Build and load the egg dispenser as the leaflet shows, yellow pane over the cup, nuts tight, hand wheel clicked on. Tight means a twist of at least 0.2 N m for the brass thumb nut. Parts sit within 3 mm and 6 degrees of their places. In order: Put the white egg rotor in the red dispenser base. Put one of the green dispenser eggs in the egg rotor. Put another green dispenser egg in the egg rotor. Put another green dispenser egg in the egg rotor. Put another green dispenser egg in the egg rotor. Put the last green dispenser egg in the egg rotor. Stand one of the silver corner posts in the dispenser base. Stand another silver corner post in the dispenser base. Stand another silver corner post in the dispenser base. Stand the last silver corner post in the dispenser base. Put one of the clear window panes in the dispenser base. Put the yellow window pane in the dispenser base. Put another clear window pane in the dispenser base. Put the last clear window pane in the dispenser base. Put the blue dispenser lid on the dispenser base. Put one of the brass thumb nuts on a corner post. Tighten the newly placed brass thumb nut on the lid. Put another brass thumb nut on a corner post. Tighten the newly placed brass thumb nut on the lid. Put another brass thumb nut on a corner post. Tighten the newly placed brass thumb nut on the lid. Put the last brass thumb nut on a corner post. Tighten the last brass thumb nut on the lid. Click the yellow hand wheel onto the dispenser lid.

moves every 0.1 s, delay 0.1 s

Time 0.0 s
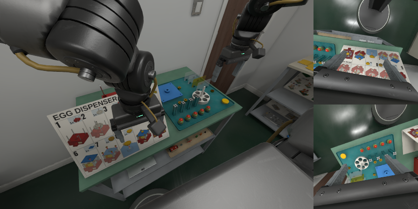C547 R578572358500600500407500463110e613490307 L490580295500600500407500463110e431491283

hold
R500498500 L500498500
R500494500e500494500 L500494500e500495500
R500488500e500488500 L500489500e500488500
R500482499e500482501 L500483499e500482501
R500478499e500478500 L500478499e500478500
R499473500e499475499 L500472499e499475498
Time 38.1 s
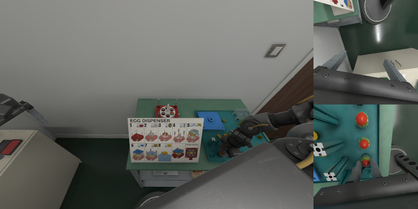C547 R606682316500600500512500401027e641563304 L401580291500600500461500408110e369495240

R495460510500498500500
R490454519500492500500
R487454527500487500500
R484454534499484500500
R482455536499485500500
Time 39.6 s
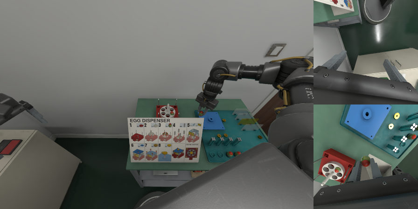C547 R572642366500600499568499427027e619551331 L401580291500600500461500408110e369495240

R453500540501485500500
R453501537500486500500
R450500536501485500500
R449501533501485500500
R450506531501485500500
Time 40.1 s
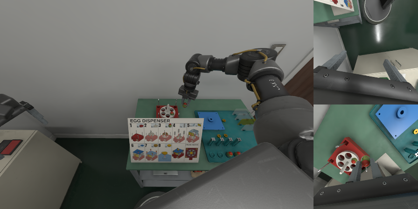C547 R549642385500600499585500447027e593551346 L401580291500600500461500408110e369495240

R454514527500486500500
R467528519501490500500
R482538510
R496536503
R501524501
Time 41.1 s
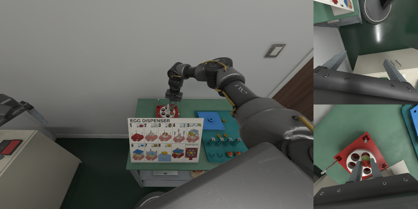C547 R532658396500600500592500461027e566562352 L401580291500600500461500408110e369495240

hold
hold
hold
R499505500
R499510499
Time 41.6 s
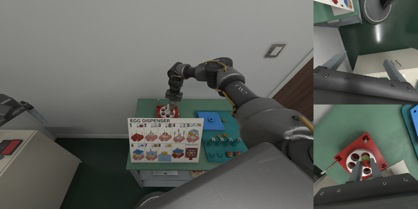C547 R532658395500600500592500461027e566562351 L401580291500600500461500408110e368495240

R499517499
R499519500
R499519500
R500514500
R500509500
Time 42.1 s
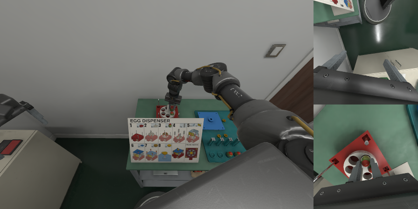C547 R532666395500600500592500461027e563567351 L401580291500600500461500408110e369495240

R500506500500500500510
R500503500500500500507
hold
hold
hold
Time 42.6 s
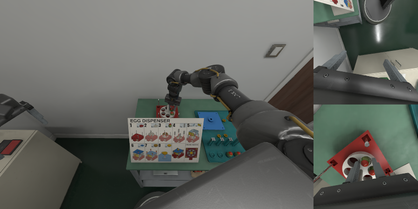C547 R532669395500600500592500461034e562569350 L401580291500600500461500408110e369495240

hold
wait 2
R500494500
R500485500
R500470500e509475504
R501458499e513469505
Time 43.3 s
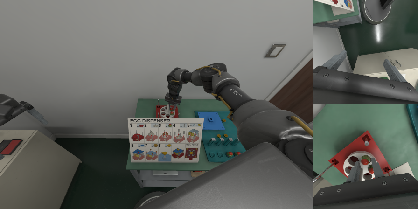C547 R532665395500600500592500461034e563568351 L401580291500600500461500408110e369495240

R505448496e521464503
R509447491499499500500
R520460482499493500500
R531477473499487500508
R540492464499483500500
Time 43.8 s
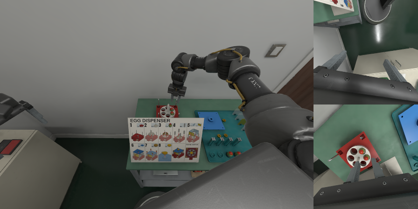C547 R537643391500600500594500466034e575551351 L401580291500600500461500408110e369495240

R544497460500482500500
R546500459500483500500
R546500458499483500500e554494477
R545499459499483500500
R545499458499482500500
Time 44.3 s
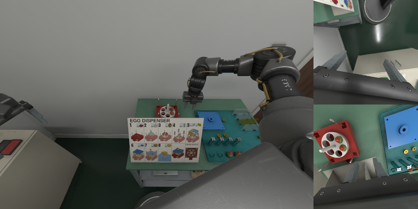C547 R556642373500600501600500492042e602548342 L401580291500600500461500408110e368495240

R545499459499483500500
R545499459499483500500
R545499459500483500500
R545501459500482500500
R544506460500482500500
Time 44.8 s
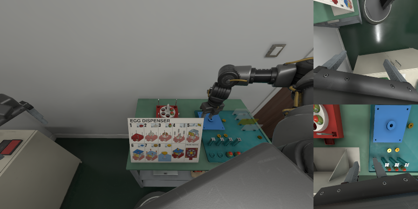C547 R580641351500600501597500525042e626549325 L401580291500600500461500408110e368495240

R543513461499482500500
R541522463499483500500
R539529465499483500500
R537534466500483500500
R536536467500483500500
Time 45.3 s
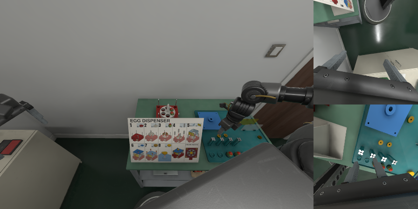C547 R600651333500600500585500552042e643554303 L401580291500600500461500408110e368495240

R536536467500483500500
R535535468500483500500
R530533473501486500500
R523531479501489500500
R513526488500493500500e499500507
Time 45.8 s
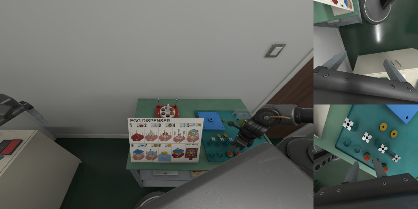C547 R616668318500600500569500573042e649555289 L401580291500600500461500408110e368495240

R506519495500497500500e496501513
R500511500
hold
R499500500
hold
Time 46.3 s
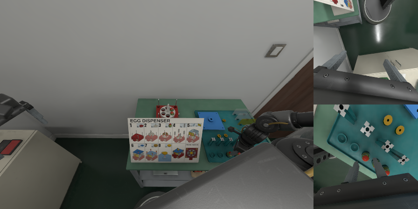C547 R619675316500600500565500576042e648556292 L401580291500600500461500408110e369495240

hold
R500504500
R500509501
R500516501
R500520500
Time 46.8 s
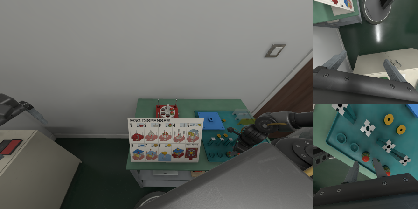C547 R619677316500600500565500576042e648556293 L401580291500600500461500408110e369495240

R499519499
R500514500
R500507500
hold
hold
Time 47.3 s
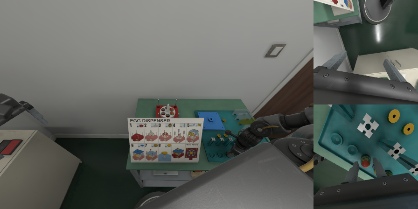C547 R618684316500600500565500576042e645560299 L401580291500600500461500408110e369495240

R500499499500500500480
hold
hold
hold
hold
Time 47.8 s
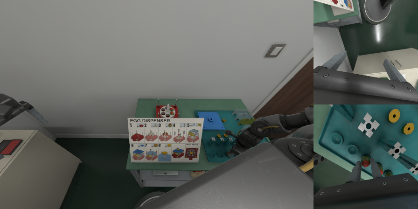C547 R618684316500600500565500576027e645560299 L401580291500600500461500408110e369495240

R500500500
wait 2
R500494500
R499486501
R496472503
R491462507
R483456515500501500500
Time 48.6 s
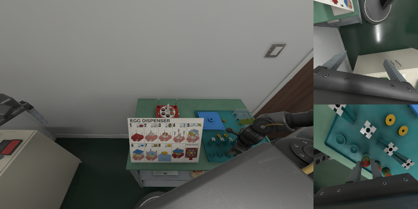C547 R617677316500600500565500576027e646557295 L401580291500600500461500408110e368495240

R475455522500502500500
R469457527500503500500
R467460529499503499500
R465462531499503499500
R464464532
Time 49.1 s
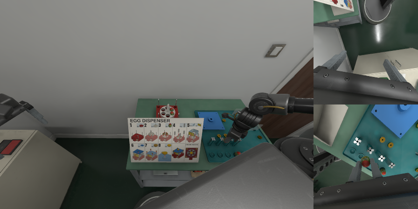C547 R605656328500600500568500573027e647554295 L401580291500600500461500408110e369495240

R462466533500502500500
R460470534500502500500
R459478536500503500500
R457485538499503500500
R455492539499503500500e460492547
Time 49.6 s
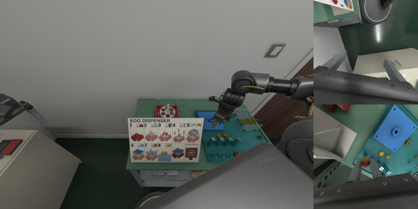C547 R586642345500600500571500570027e637555313 L401580291500600500461500408110e369495240

R454495540500502500500e455484546 Le500500500
R455497540501502500500e452478542 Le500500500
R455497539501503500500e452482537
R455496539501503500500e451489533
R456496539e450494529
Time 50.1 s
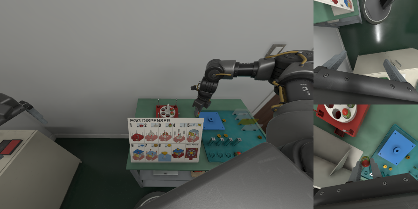C547 R564639364500600500574500567027e615548335 L401579291500600500461500408110e369495240

R456497539500502500500
R456498539500503500500
R454498540501503500500
R455497539501502500500
R455497539501502500500
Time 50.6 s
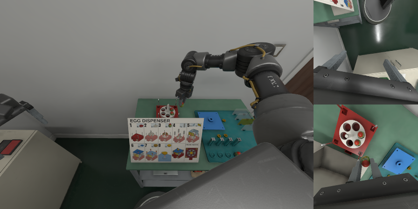C547 R543638384500600499577500564027e589547347 L401580291500600500461500408110e369495240

R457499537501503500500
R462514533
R470530526501502500500
R484544515
R495545507
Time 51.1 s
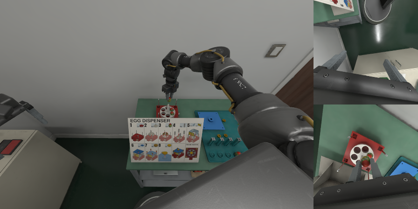C547 R525645400500600499580500561027e559552352 L401580291500600500461500408110e369495240

R502537501
R502524500
R501511499
R501504499
hold
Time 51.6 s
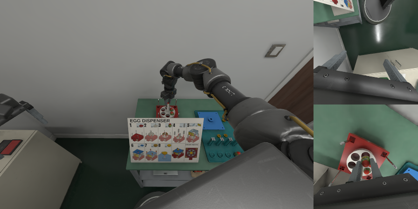C547 R524658400500600500580500561027e551563351 L401580291500600500461500408110e368495240

hold
hold
hold
hold
R500500500
